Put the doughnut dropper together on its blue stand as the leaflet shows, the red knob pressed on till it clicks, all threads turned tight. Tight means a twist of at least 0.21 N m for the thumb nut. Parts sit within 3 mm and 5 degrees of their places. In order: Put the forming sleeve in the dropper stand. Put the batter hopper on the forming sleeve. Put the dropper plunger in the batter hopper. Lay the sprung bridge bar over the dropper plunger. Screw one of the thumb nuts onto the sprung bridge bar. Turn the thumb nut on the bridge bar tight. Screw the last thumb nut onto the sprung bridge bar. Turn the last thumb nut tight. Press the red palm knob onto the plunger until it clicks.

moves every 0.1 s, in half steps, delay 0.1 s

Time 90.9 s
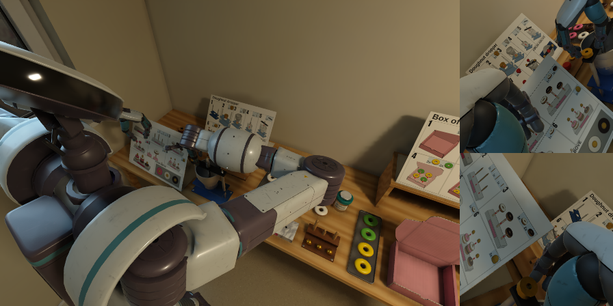C545 R453687438500600500490500599032t521532653i530584655m506584655e558631356 L388668454499600500410499456028t521466653i530418655m505418655e276559394

R425500511e455510555
R429500468t504502500e469514534
R463500446t509510500e493514503
R534498461e532498461
R583500492t500501500e553486438
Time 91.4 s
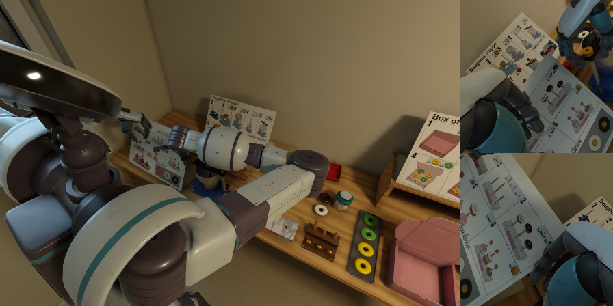C545 R444687431501600501489499599034t522532653i530584655m506589656e555632360 L386668454500600500410500456028t521466653i530418655m505418655e276559394

R575502530e533484463
R528502553m500495498e499490507
R464500540m500499499e468502543
R424500509e455512553
R429500468e468516532
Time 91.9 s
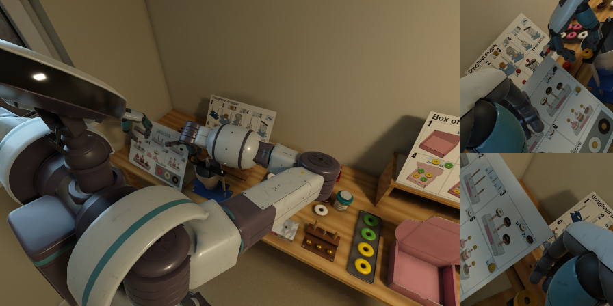C545 R447687438500600499490501599040t514523654i530584655m506584654e554631361 L387668454499600500410499456028t521466653i530418655m505418655e277559394

R464500448t509510500e493512503
R533502459e532500461
R583500492t501501500e553486438
R575500532t499499500e534482462
R528500553m500495499e499490507
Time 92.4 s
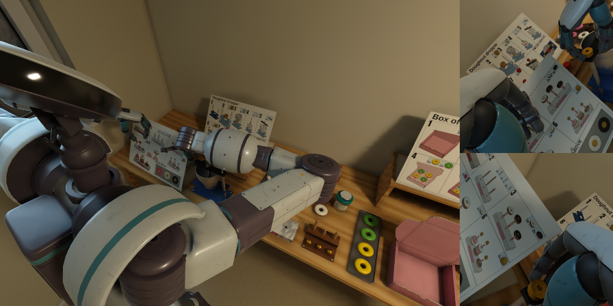C545 R454687435500600500490500599032t522532654i530585655m506584654e559631355 L387668454500600500410500456028t521466653i530418655m505418655e276559394

R464500540m500499500e468502543
R426500508e455512553
R429500468e468516532
R463500446t508510499e493514503
R533500459e532498461
